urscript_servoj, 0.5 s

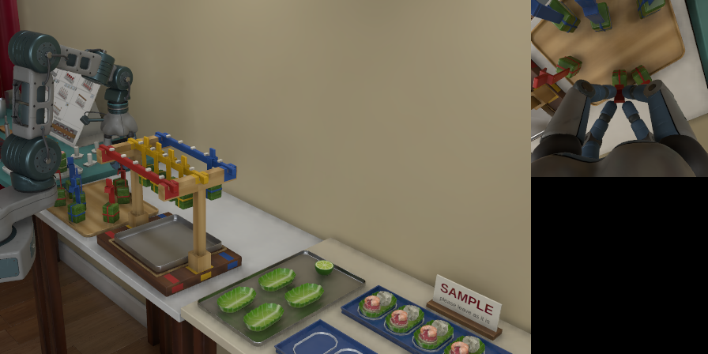R joints -37 0 2 119 0 60 0, 438 284 137, 0 0 -100, 81 59 -1, 21, tips 0 -20 157, 19 0 157, 0 20 157, -19 0 158. Torso joints 541. Base. Camera 234 -1571 879, 31 87 -39, 95 -32 3
servoj([-0.6490, 0.0056, 0.0272, 2.0770, 0.0034, 1.0428, 0.0055])
rq_move(222)
set_thumb([0.000, -0.020, 0.157])
set_index([0.019, 0.000, 0.157])
set_middle([0.000, 0.020, 0.157])
set_ring([-0.019, 0.000, 0.158])
set_torso([0.541])
set_base([0.000, 0.000, 0.0000])

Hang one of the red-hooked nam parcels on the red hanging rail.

servoj([-0.6490, 0.0049, 0.0293, 2.0833, 0.0036, 1.0322, 0.0054])
rq_move(255)
set_thumb([0.000, -0.010, 0.154])
set_index([0.007, 0.000, 0.152])
set_middle([0.000, 0.007, 0.152])
set_ring([-0.006, 0.000, 0.153])
set_base([0.000, 0.000, 0.0001])
